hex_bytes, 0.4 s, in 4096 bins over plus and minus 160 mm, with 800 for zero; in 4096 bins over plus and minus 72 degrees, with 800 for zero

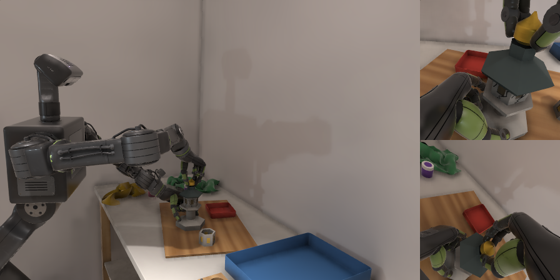R -62 386 1179, -3 100 1, 74 1 67, 17, tips 15 32 123, 24 64 125, 5 63 124, -10 42 57, -22 41 51. L -74 530 1197, 45 74 -50, -75 2 -66, 48, tips 21 -4 124, 18 -90 125, 6 -44 73, -10 -41 64, -21 -39 58. Base. Camera 569, 1 18 98, 100 -3 0

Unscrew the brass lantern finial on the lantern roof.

7F68027F97FC7FA72DC447F26AD87381F8EE8448008AC8368048018098008008008008008008008008008A3800800800800800800800800800800800800800800800800800800
